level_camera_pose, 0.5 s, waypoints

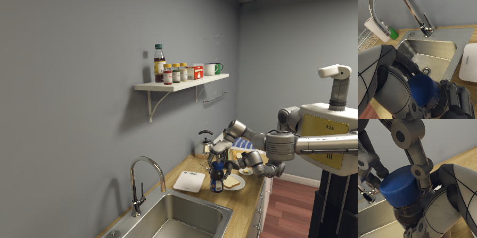R 192 635 1026, -71 52 -48, -56 1 83, 68, tips 12 8 134, 25 92 135, 6 94 135, -11 91 132. L 196 565 1030, -2 100 0, 90 2 43, 61, tips 12 -11 134, 26 -88 136, 6 -88 135, -11 -46 60. Camera 1697, -1 27 96, 100 4 0
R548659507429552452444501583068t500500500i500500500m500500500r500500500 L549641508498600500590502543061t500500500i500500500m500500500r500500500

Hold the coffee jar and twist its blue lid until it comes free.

R548658506429552452444500583054t497533495i499481498m501488498r501494500 L549641508499600500599501512072t499506500i500493500m500492500r500501503
